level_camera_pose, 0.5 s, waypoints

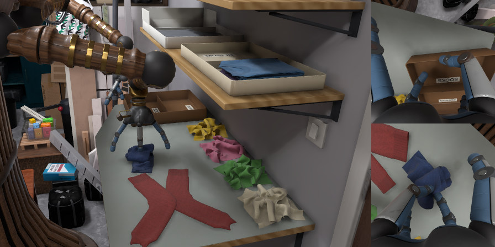R -173 697 1301, 4 97 -23, -13 23 96, 4, tips 0 -11 179, 115 0 177, 0 13 181, -116 0 177. L -288 629 1712, 0 100 0, -82 0 57, 50, tips 0 35 179, 146 0 158, 0 -35 179, -146 0 157. Camera 1552, 1 41 91, 100 -3 0
R457674575504597477487523596004t500500500i500500500m500500500r500500500 L428657678500600500418500557050t500500500i500500500m500500500r500500500

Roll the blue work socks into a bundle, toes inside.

R458671568500600502489498599000t500531478i501500500m500455464 Li500500501
